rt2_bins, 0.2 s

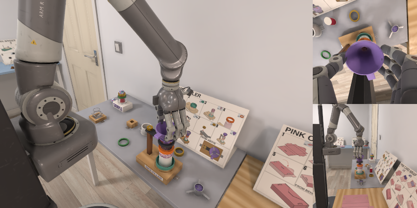R 355 -252 246, 1 -1 -100, -49 -87 1, 88, tips 0 -58 176, 30 46 178, 0 54 178, -30 46 178. Camera -120 -501 654, 73 47 -49, 56 -83 3

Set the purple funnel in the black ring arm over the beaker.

0 128 128 118 128 128 128 132 128 128 128 128 128 128 128 128 128 128 128 128
